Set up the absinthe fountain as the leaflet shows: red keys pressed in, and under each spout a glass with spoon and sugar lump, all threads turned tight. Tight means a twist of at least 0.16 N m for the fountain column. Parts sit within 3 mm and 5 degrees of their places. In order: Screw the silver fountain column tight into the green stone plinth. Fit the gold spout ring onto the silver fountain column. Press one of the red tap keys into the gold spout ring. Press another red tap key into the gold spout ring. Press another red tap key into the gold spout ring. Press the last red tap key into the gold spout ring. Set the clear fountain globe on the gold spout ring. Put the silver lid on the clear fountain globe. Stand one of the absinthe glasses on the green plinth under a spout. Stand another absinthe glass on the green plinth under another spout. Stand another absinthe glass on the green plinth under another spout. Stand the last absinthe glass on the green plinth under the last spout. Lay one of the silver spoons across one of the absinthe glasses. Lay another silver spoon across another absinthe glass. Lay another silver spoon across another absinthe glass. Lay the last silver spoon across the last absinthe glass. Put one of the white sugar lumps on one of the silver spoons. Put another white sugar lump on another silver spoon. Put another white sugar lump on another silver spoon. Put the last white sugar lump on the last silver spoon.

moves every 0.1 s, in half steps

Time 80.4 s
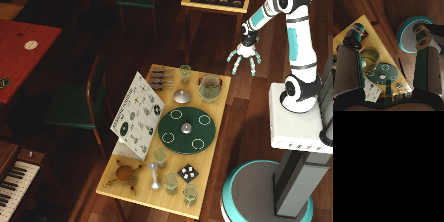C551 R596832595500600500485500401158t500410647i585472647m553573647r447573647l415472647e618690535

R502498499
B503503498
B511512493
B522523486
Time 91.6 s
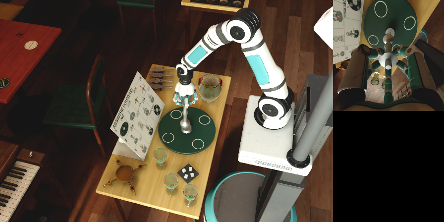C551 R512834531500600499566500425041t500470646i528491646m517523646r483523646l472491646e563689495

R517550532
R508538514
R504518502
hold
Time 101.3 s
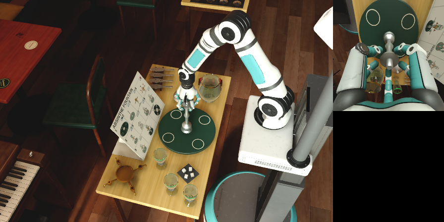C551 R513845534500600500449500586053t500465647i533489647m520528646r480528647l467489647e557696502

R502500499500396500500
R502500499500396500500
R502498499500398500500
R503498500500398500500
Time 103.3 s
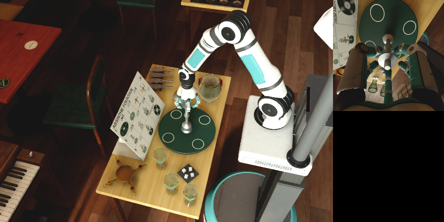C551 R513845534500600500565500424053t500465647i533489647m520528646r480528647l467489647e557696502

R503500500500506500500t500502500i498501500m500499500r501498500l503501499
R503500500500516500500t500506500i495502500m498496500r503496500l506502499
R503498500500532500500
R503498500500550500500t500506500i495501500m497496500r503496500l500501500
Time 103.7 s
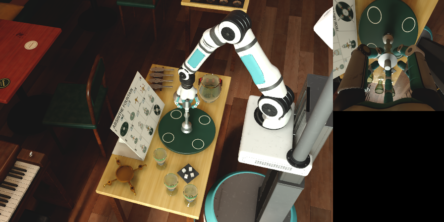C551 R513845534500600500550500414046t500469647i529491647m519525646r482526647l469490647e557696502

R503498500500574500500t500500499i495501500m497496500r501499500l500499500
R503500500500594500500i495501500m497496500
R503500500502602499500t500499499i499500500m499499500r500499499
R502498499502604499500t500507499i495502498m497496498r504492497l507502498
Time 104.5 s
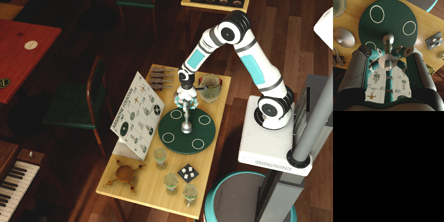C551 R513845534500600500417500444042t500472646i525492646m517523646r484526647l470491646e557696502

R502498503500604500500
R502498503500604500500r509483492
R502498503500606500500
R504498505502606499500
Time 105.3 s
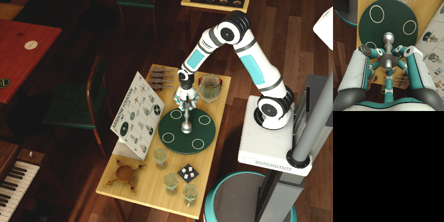C551 R513845534500600500446500584042t500472646i526491646m518522646r484526647l471491646e557696502

R507498502500606500500i486506493m488489492r507483492l513503494
R508498504500606500500
R508498501500604500500
R508498501499604498500
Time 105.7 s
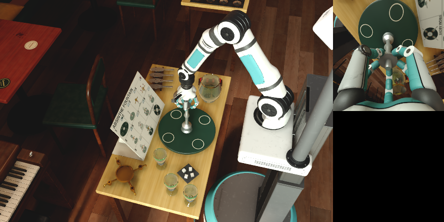C551 R512845534499600500522500598042t500471646i526491646m518522646r484526647l471491646e557696502

R508498501499604498500
R510498500502604499500t500512495i485507493m488490494r507484493
R509498498502604499500
R509498498499604498500
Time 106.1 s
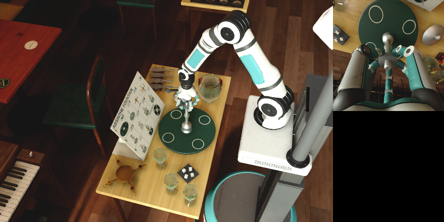C551 R513845535499600500585501553042t500471646i526491646m517522646r484525647l471490646e557696502

R509498498499606498500
R508498497499606498500
R508498497500604500500i486507493m490491494r509486493l514506494
R506498498500596500500
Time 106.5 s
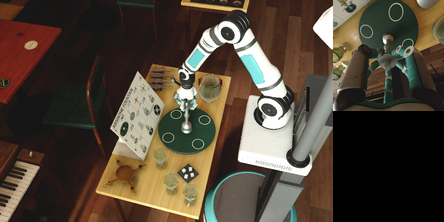C551 R513845535499600500597501477042t500471646i525491646m517522646r483525647l470490646e557696503

R505498496499560498500
R505498496499522498500
hold
hold
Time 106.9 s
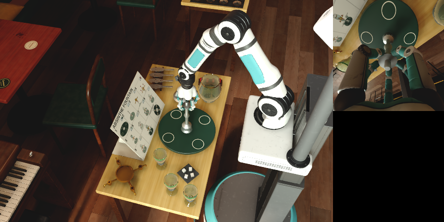C551 R513845535499600500591501459042t500471646i525491646m517522646r483525647l470490646e557696503

R505498496500494500500t500510497i490505496m492493496r507489495l511504496
R505498496500490500500t500503499i496502499m497497499r503496499l504501499
R505498496499486498500t500499500i500499500m501500500r500501500l499500500
R505498496499478498500i501500500m501500500
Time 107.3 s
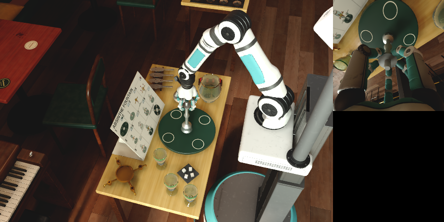C551 R513845535500600500594500466044t500469647i527490647m518523647r482526647l469489647e557696502

R503500498500460500500t500500499m500501499r500501499
R503500498500442500500t500500499i501500499m500501499r499501499l499500499
R503498498500420500500t500498500i502499500m502503500r498503500l497500500
R503498498500404500500t500497499i503498499l496499499
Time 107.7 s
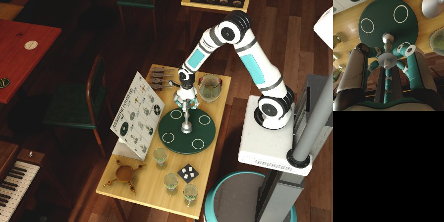C551 R513845534500600500599500516049t500467647i530490647m518525646r481528647l467489646e557696502

R503498498500398500500l497500500
R502498499500398500500r499501500l499500500
R501498502500398500500l502501500
R501500502500396500500t500501501
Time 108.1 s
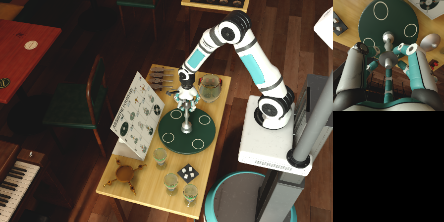C551 R513845534500600500567500575052t500465646i531489646m520526646r480529647l466489646e557696502

R503500500500396500500i499500500
R502498499500398500500
R502498499500398500500i499501500
R503498500500398500500
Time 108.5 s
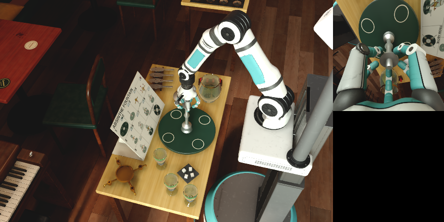C551 R513845534500600500485500599052t500466647i531489646m520526646r480529647l468489646e557696502

R503498500500398500500
R503498500500398500500
R502498499499398498500i498500500
R502498499499398498500
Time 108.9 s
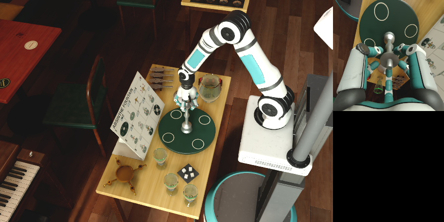C551 R513845534501600500420500560052t500466647i531490646m520527647r480529647l468489646e557696502

R503500500500396500500
R503500500500396500500
R503498500500398500500
R502498499498398501500m500499499
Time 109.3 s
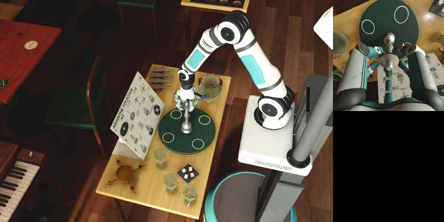C551 R513845534500600500401500485052t500466647i530490646m520527647r480529647l468489646e557696502

R502498499500398500500
R503498500500398500500
R503498500500398500500
R503498500500398500500i502499500m500501501
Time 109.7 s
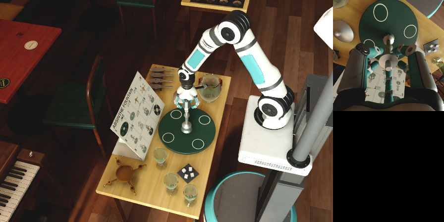C551 R513845534500600500440500420051t500466647i530490646m520526646r480529647l468489646e557696502

R502498499500396500500t500499500i503499500m501502501l499500501
R502498499500396500500
R501498502500398500500r499499500
R503500500500398500500m500501500
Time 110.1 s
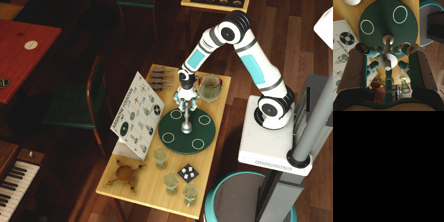C551 R513845534500600500514500401053t500465647i533489646m521527647r480529647l466489647e557696502

R503500500498398501500
R502498499498404501500
R502498499500442500500
R502498499500480500500
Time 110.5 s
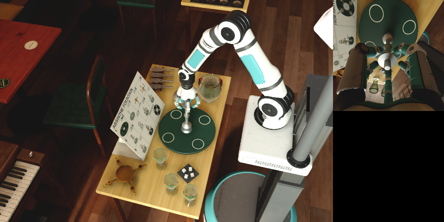C551 R513845534500600500563500422053t500465647i533489646m520528647r479528647l466489647e557696502

hold
hold
R503498500501506502500t500502500i499501500m499499500r501498500l502501500
R503498500500516500500t500505500i496502500m497496500r503496500l506502500
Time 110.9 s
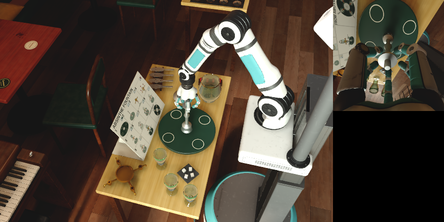C551 R513845534500600500562500421052t500466647i532489646m520528647r480528647l467489647e557696502

R503500500500532500500t500505500
R503500500500550500500t500505500i496502500m497496500r503496500l503501500
R503498500500574500500t500500499i496501500m497496500r503496500l500500499
R503498500500594500500t500500499i496501500m497496500r500500499l500499499
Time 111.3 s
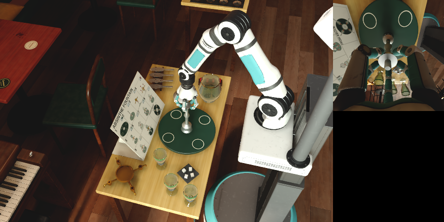C551 R513845534500600500521500402045t500469647i528491646m517524647r482525647l469491647e557696502

R503500500500602500500i496501500m500499500r500500499
R503500500500604500500i500501500m499499499r502497499l503500499
R501498502500606500500t500505499i495502498m495494497r506491497l509502497
R501498502500606500500t500509497i489504495m492489494r509486494l515504495
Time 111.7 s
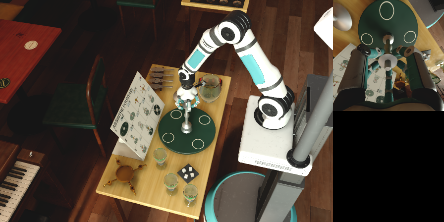C551 R513845534500600500444500417044t500470646i527491647m517523647r483526647l469491647e557696502

R501500502502604499500t500511496i485505493m489486492r511483492l517505493
R501498502502604499500r510484492
R504498502500604500500
R504498502500604500500
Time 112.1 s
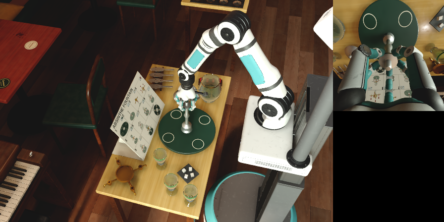C551 R513845534500600500402500481042t500471646i526491646m518522647r484526647l471492646e556696502

R504498502500604500500
R505498504500604500500
R505498504500606500500
R505498504500606500500
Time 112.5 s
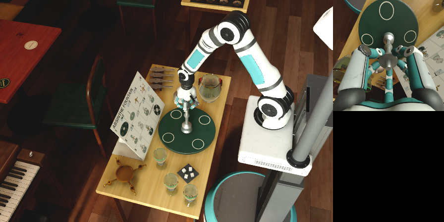C551 R513845534500600500418500557042t500471646i526491646m518522647r484526647l471492646e556696502

R505498504500604500500
R507498502500604500500i486506493m488488493r507484493l514503494
R507498502500604500500
R507498502499604498500
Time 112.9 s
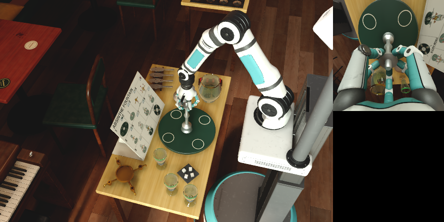C551 R513845534500600500483500599042t500471646i527491646m518522647r484525647l471491646e557696502

R508498501499604498500
R508498501502604499500
R508498501502604499500
R507498500500606500500
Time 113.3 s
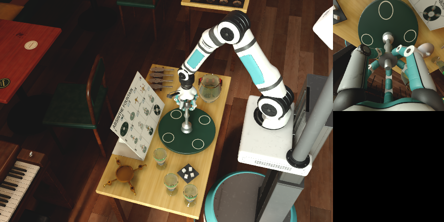C551 R513845534500600500558500581042t500470646i527491646m518522646r484524647l471490646e557696503

R507498500500606500500
R507498500499604498500
R506498498499604498500i486507493m488489493r508486493l514506494
R506498498500604500500
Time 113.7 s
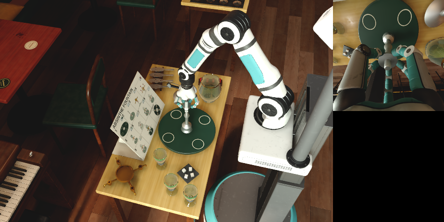C551 R513845535499600500599501515042t500470646i526491646m517522646r483524647l471490647e557696503

R506498498500604500500
R506498498499598498500
R506498498499560498500
R503498498502520499500
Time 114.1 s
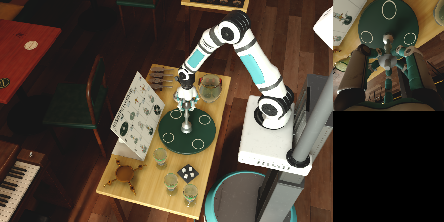C551 R513845535499600500591500459042t500470646i526491646m517522646r483524647l470490647e557696503

hold
hold
R504498499499496498500t500508496i490505495m492492495r507490495l511505495
R503498498499490498500t500503499i496502499m497497499r503496499l504502499
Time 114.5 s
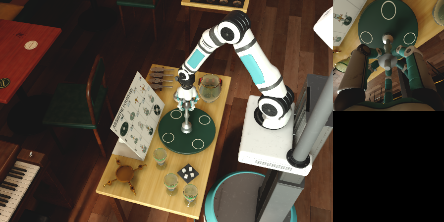C551 R513845535500600500591500460042t500470646i526491646m517522646r483524647l470490647e557696503

R503498498500486500500t500499500i501500500m501500500r500501500l499500500
R503498498500478500500m501500500
R503500498500460500500t500499500i501500500m501501500r500501500
R503500498500442500500r500501500l499500500
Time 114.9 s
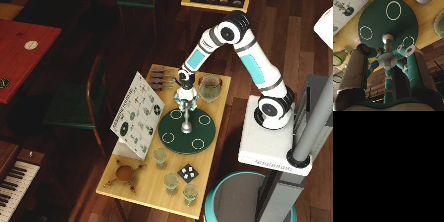C551 R513845534500600500599500483045t500468647i529491647m518523647r482525647l469489647e557696503

R504498499500422500500t500498500i502499500m502503500r498502500l497499500
R503498500500404500500t500497500i502498500r498503500l496499500
R502498499500398500500i502498499l498500500
R502498499500398500500t500499499
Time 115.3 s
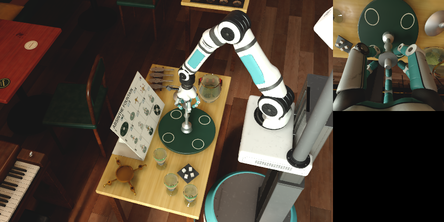C551 R513845534500600500586500552051t500465647i531489647m520526647r481528647l466488647e557696502

R502498499500396500500t500501500
R503498500498396501500i499500500l501500500
R503498500498398501500t500501500i499500500
R501498502500398500500
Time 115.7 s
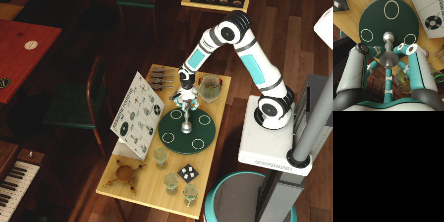C551 R513845534500600500533501594051t500466647i532489646m520526647r480528647l467489647e557696503

R500500500500396500500
R502500499500396500500
R503498500500398500500
R503498500500398500500
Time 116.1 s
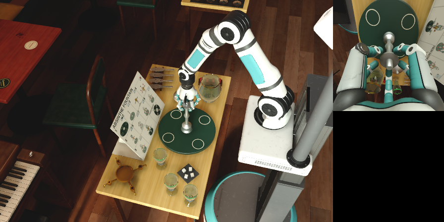C551 R513845534500600500448500586051t500466646i531489646m520526647r480528647l467489647e556696503

R503498500500398500500
R502498499500396500500
R502498499500396500500m500499499
R503498500500398500500
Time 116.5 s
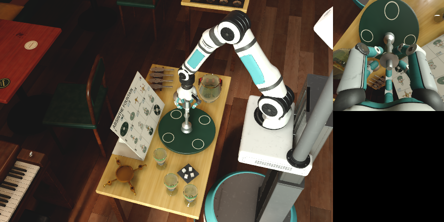C551 R513845534500600500403500524052t500466646i531489646m520527647r480528647l467489647e556696503

R503498500500398500500
R503498500500396500500
R502500499500396500500m499498500
R502500499500398500500
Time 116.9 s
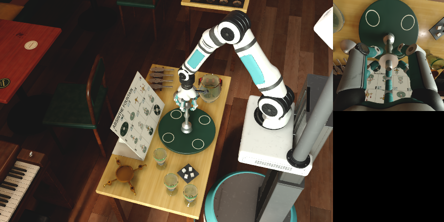C551 R513846534500600500415500448051t500466646i531489646m520526646r480528647l467489647e556696503

R503498500500398500500m499499500
R503498500500398500500
R503498500500398500500
R502498499500396500500i501500500m501502500r499500500
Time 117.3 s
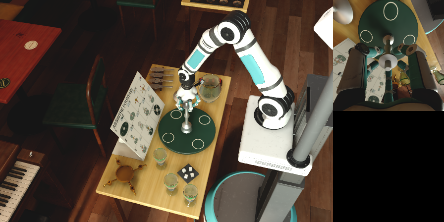C551 R513845534500600500466500406051t500466646i531489646m519525646r480528647l467489647e556696502

R502498499500396500500i502500500
R502498499500398500500t500499500m501503500
R503498500498398501500
R503498500498404501500
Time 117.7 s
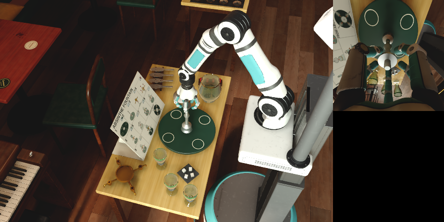C551 R513845534500600500551500414053t500465646i533489646m520528646r480528647l467489647e557696502

R501500502500440500500r500500499
hold
R502498499
Rl500501500
